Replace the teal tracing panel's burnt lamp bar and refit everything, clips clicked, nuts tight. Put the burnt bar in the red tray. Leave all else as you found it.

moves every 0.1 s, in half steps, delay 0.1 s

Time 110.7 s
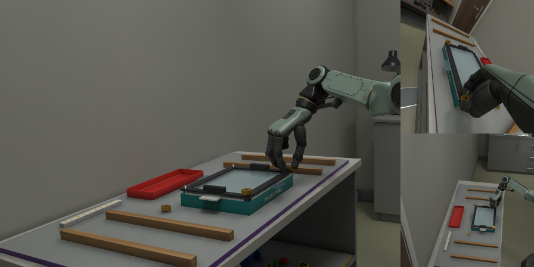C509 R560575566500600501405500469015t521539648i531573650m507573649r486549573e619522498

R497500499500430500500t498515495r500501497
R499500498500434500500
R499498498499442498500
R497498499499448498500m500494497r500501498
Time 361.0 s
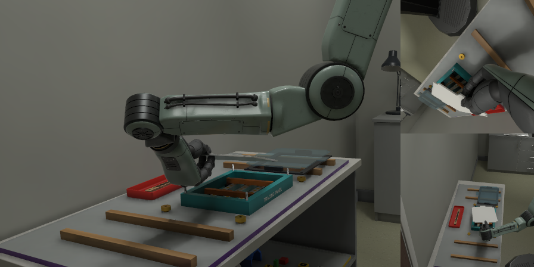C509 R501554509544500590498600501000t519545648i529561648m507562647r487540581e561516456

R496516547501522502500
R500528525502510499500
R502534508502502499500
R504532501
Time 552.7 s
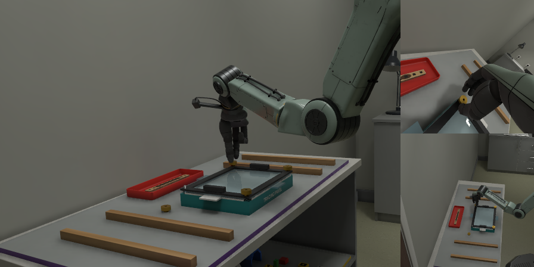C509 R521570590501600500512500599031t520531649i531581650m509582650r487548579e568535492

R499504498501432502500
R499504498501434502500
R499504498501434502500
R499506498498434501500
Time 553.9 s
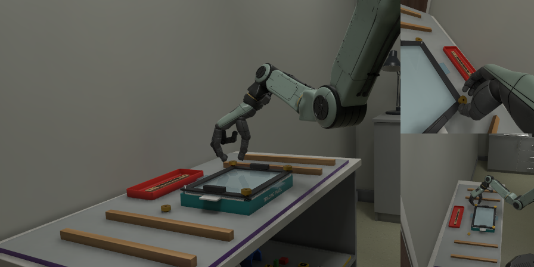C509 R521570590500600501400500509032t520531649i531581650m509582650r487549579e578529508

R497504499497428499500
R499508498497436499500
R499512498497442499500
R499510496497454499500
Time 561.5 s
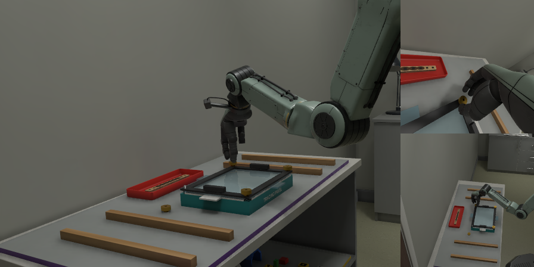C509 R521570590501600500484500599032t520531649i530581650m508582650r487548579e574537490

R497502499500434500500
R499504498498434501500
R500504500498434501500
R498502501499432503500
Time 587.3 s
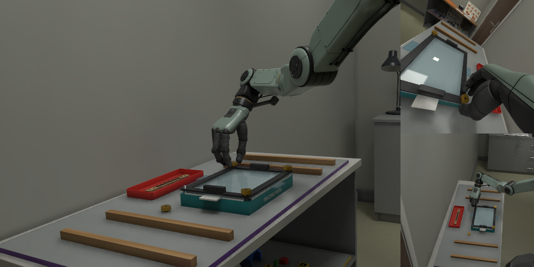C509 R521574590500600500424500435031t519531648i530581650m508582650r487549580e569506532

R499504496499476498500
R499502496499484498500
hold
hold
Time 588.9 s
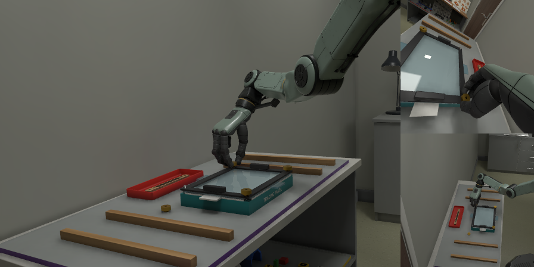C509 R521575590500600500411500454016t518539648i531573649m508574648r487549576e571511528

R496500495500562500500r500500497
R497502497501570502500r500500497
R497502497503576501500t504516495r500501497
R497502497502576499500
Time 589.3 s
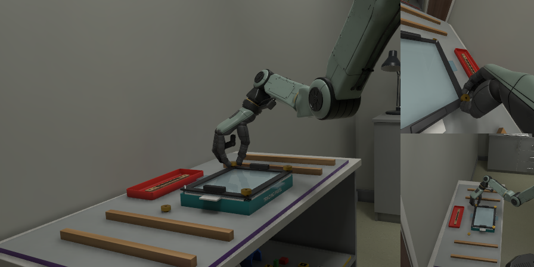C509 R521575590500600500400500502016t518538648i531572650m508573649r487549572e577525514

R497502497500574500500i499492497r500501497
R497502497500572500500
R495502497501570497500
R495502497501566497500r500501498
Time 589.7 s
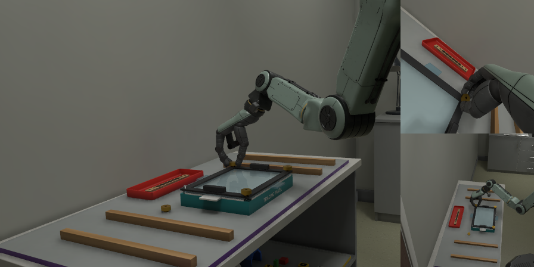C509 R521575590499600499417500555015t518538648i531572650m508574649r487550569e579534499

R495502497502564499500
R495502497502564499500
R495502497501562497500
R495502497499562498500
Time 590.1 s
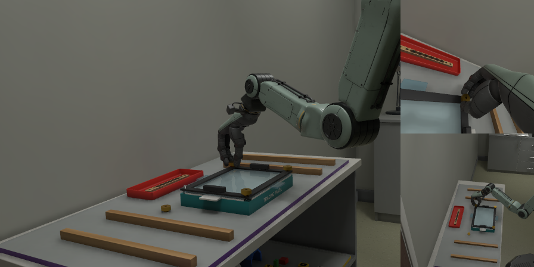C509 R521575590499600500453500588015t518538648i531572650m508574649r487551567e578538491

R495502497499564498500
R495502497501564497500t506516495r500501500
R495502497501564497500
R496502499499568496500
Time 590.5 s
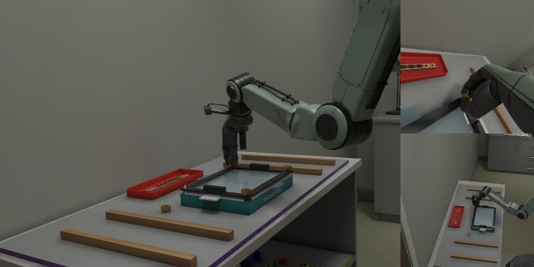C509 R521575590499600500500500600015t518539648i531572650m508574649r487551567e574538489

R494502500499572496500
R494502500499574498500
R496502499499576498500
R496502501497580497500
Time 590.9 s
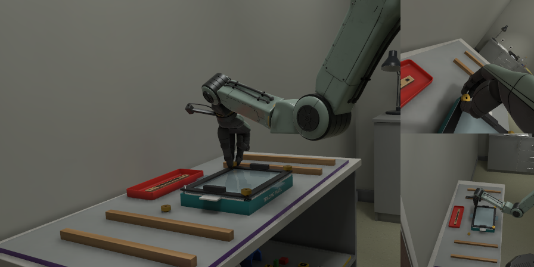C509 R521575590499600501552500585015t518539648i531572650m508574649r487552567e564533494

R496502501497578497500
R497502499499572498500
R497500499497568499500t508515496m499492497
R499500498497554499500
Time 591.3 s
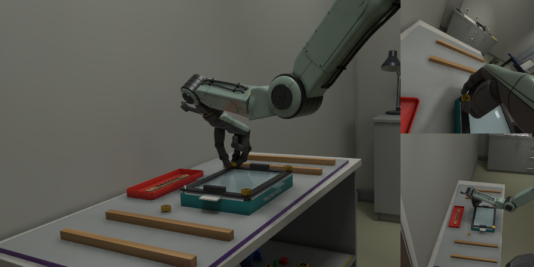C509 R520575590499600501590500544015t517539648i531571649m509575649r487552567e552521505

R499500498497526497500
hold
R499500496500502500500t509516496
hold
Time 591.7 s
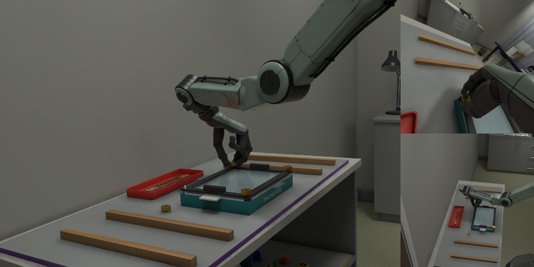C509 R521575591500600500596500528015t517539648i531571649m508575649r487552567e547513511

hold
Rt506509498i499496499m500495498
Rt500501500i500499500m500499500
Rt500499500i500501500m500501500
hold
Rt501499500i499501500m500501500
Ri499501500m500501500
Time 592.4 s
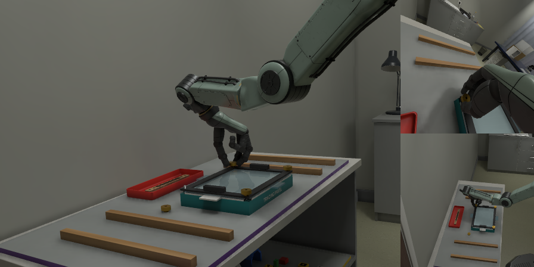C509 R521575590500600500596500527019t516537648i532573650m508576650r487552567e547514511

Rt501496500i500504500m500504500
Rt502492500i500509500m500506500r500498505
Rt502493500i499510499r500497508
Rt502497500i499505500r500498509
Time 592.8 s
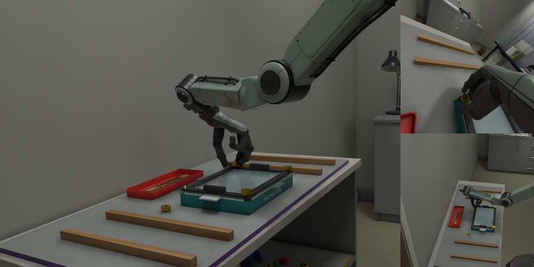C509 R521575590500600500596500527030t518531648i532580650m508581650r487550570e547514511

Rr500499507
hold
Ri500499500r500500502
Rr500500501
hold
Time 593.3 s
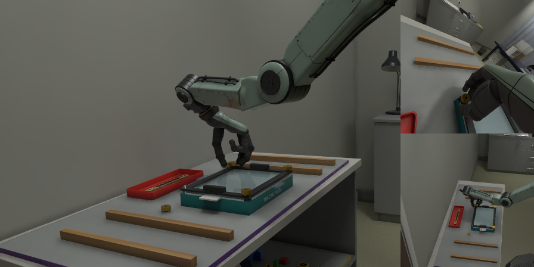C509 R521575590500600500596500527034t519530648i531583650m508583650r487549579e547514511

hold
Rr500500501
hold
R496504501
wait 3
R499492498
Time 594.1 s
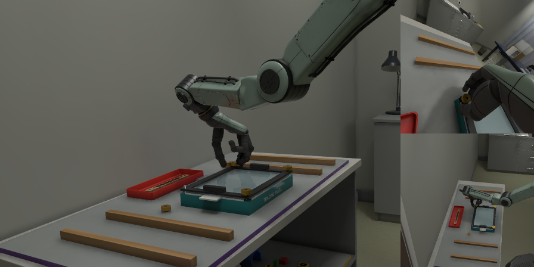C509 R520575591500600500596500527033t519530648i531583650m508582650r487549580e547513512

R499482496
R497478499
R497482499
R497490499
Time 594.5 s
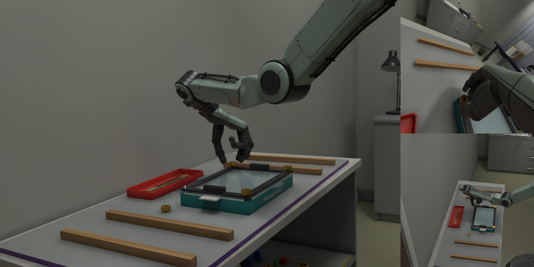C509 R521571591500600500596500527033t519530648i531583650m508582650r487549580e547513511

hold
hold
hold
R497494499e504488507
R497478499e504472507
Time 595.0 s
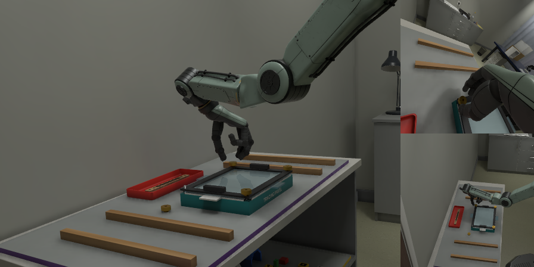C509 R521570591500600500596500527033t519530648i531583650m508582650r487549580e547513511

R497462499e504460507
R497452497e504456507
R499452496e504456507
R499456498e504456507
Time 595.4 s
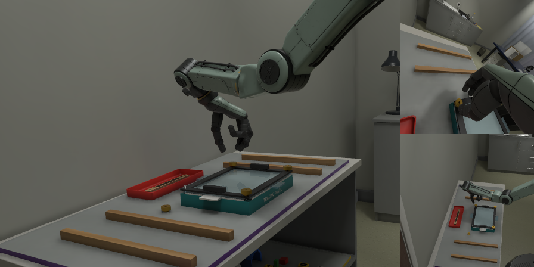C509 R520562591500600500596500527033t519530648i531583650m508582650r487549580e547506511

R497460499e504456507
R497462499e504456507
R497470499e504456507
R497484499e504464507
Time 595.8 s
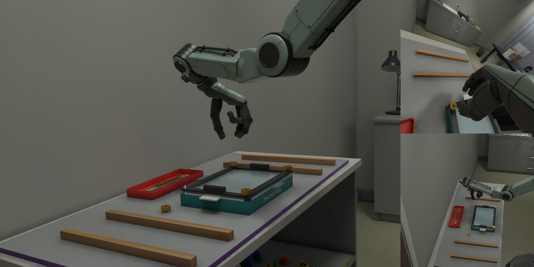C509 R521552591500600500596500527033t519530648i531583650m508582650r487549580e547497511

hold
hold
hold
hold
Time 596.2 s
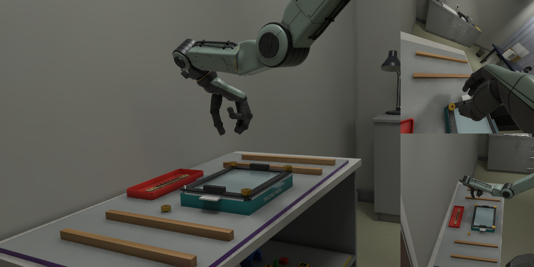C509 R521550591500600500596500527033t519530648i531583650m508582650r487549580e547493511

R497502497500498500500
R489504487500486500500
R481508472500470500500
R470514459500454500500
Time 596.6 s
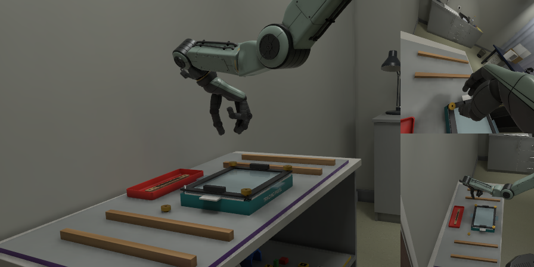C509 R520550590500600500595500531033t519530648i531583650m508582650r487549580e547495510

R465516448499444498500
R462516445502440499500
R462516445502438499500
R462518447500438500500
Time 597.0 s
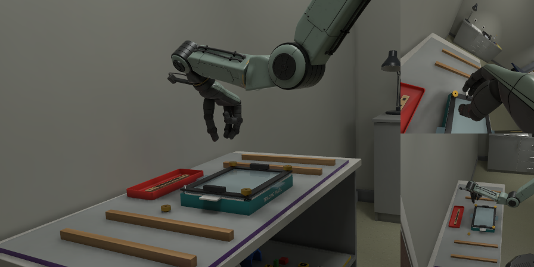C509 R513552580500600500575500566033t519530648i531582650m508582650r487549580e553507496

R460518447500440500500
R460518446500440500500
R462518445499438503500
R462518447499438503500
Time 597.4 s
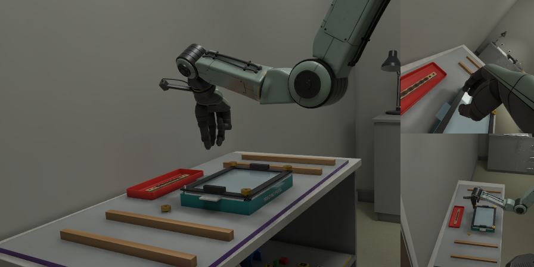C509 R505556568501600500537499593033t519530648i531582650m508582650r487549580e561515483

R462516447501438502500
R462518445500440500500
R462518447498440501500
R460518447499438503500
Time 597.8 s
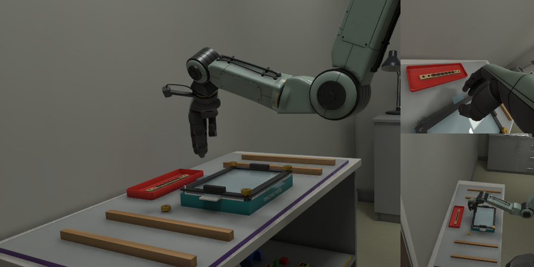C509 R497559556501600501490500599033t519530648i531582650m508582650r487549580e570520475

R460518447499438503500
R462518447498438501500
R462518447498438501500
R463518449497438503500
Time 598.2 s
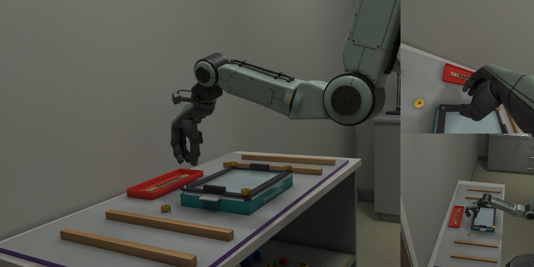C509 R488562544502600501445500584033t519530648i531582650m508582650r487549580e575522471

R463518449497440503500
R463518449496440501500
R463518449496438501500
R469522455496438501500
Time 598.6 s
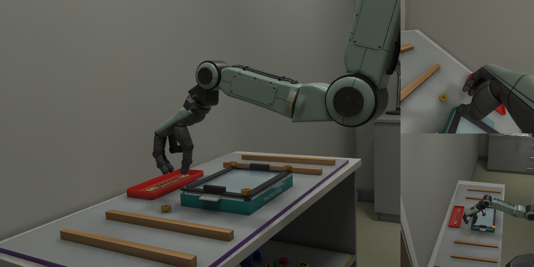C509 R480565532501600501413500549033t519530648i531582650m508582650r487549580e576522470

R473530462496438501500
R485542480496440501500
R499554496496442501500
R506548505497452503500
